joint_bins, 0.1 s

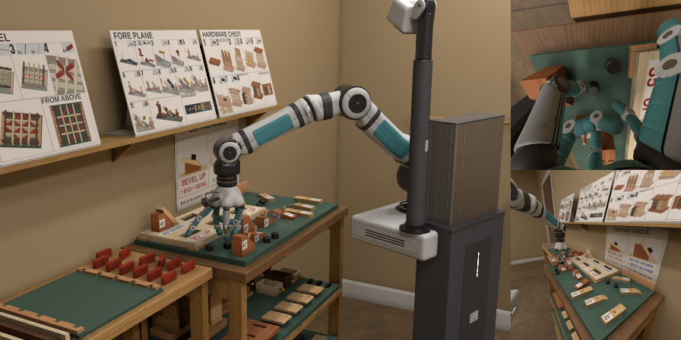R joints -66 38 76 1 65 105, 322 586 880, 0 2 -100, 77 -64 -1, 52, tips 0 -29 146, 110 -35 131, 21 30 147, -22 30 147, 20 7 93. Torso joints 541. Base. Camera -1107 1687 1473, 74 -63 -22, -65 -76 0

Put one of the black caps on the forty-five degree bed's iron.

128 129 127 128 129 129 85 128 128 128 128 128 128 128 128 128 128 128 128 128 128 128 128 128 128 128
